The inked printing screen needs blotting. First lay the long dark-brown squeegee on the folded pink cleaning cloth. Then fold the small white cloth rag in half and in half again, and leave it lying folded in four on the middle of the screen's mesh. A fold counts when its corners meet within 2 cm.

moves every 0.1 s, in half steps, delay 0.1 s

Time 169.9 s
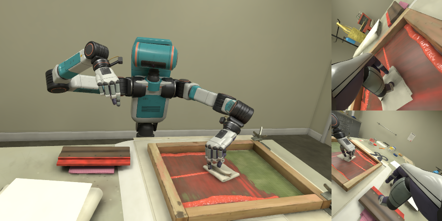C519 R461572464524596488541479411021t515520622i515575623m506536587r491531578l482533570e380575528 L558618443508598480587503549008t515471621i515433623m506464586r491469578l482468570e584588540

L500506500t500503501i500499500m500500501
L499502502i500501500
hold
Lt500502500
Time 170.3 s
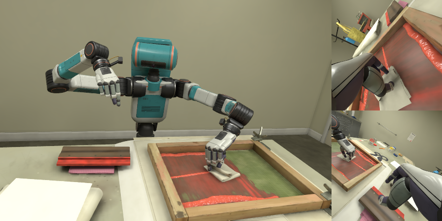C519 R461572464524596488541479411021t515520622i515575623m506536587r491531578l482533570e380575528 L558619443508598480587503549010t515472622i515431623m506464587r491468578l482468570e584588540

hold
Lt501503500
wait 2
L502502501t501505501i500497500
L506504502t501504501i500498500
L507504504t501508501i500494500
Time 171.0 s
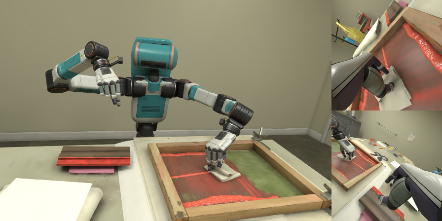C519 R461572464524596488541479411021t515520622i515575623m506536587r491531578l482533570e380575528 L558619443509598480587503549013t515475622i515430623m506464587r491468578l482468570e584588540

L507504504t501504501i500499500
L506504502t501508501i500497500
L507504504t501506501i499499500
L507504504t502510501i500496500
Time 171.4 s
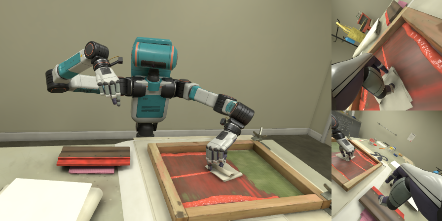C519 R461572464524596488541479411021t515520622i515575623m506536587r491531578l482533570e380575528 L559619444509598480587502549019t514479622i515427623m506464587r491468578l482468570e585588541

L507504504t502511500i500494500
Li500495500
Lt502507500
Lt502504500
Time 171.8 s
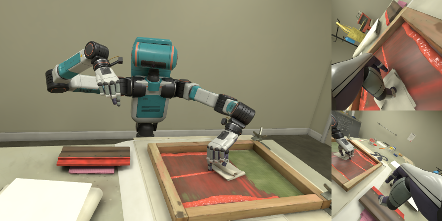C519 R461572464524596488541479411021t515520622i515575623m506536587r491531578l482533570e380575528 L560619444509598480587502549030t515488622i515422623m506464587r491468578l482468570e585588541

Lt502502500
Lt502500500
Lt503498500
hold
Lt502497500
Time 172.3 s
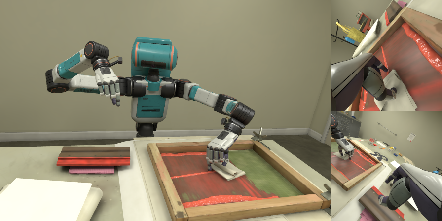C519 R461572464524596488540479411021t515520622i515575623m506536587r491531578l482533570e380575529 L560619444509598480587502549030t515488622i515421623m506464587r491468578l482468570e585588541

L502504501t502497500
Lt502497500
R499500502 Lt502497500
hold
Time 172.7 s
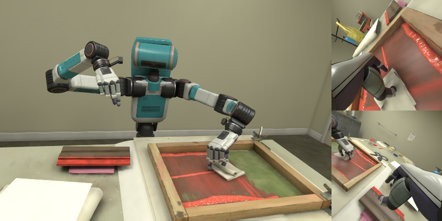C519 R462572464524596488541479411021t515520622i515575623m506536587r491531578l482533570e380575528 L560619444509598480587502549027t516484621i515421623m506464587r491468578l482468570e586588541

Lt501498500
R500498500 L498500499t500499501
L498490499m500500499
L499482502501500498500t500495500i501505500m500501497r500501497l500500499
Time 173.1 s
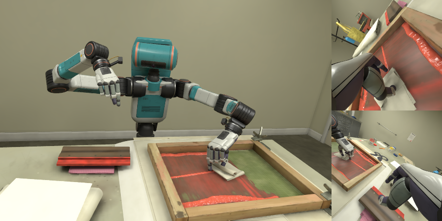C519 R461572464524596488541479411021t515520622i515575623m506536587r491531578l482533570e380575528 L560618444509598480587502549025t516483622i515421623m506464587r491468578l482468570e585588541

L500478503t499499500i500499500m500500499r500500499l500499501
L502482501t499497500i500502500m500500501
L505492504t499495500i499504500r500500501
L509496508t500491500i500507500l500500501
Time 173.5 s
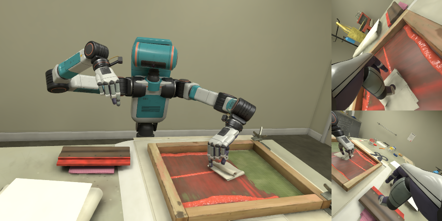C519 R461572464524596488541479411021t515520622i515575623m506536587r491531578l482533570e380575528 L561615444510598481587501549020t515479622i515424623m506464587r491468578l482467570e585586541

L512498510t500496500i500507500
L509498511t500497500i500506500
L509500511t500499499i500507499r500500499
L508502509t501492498i501512498m500501497r500501496l501500498
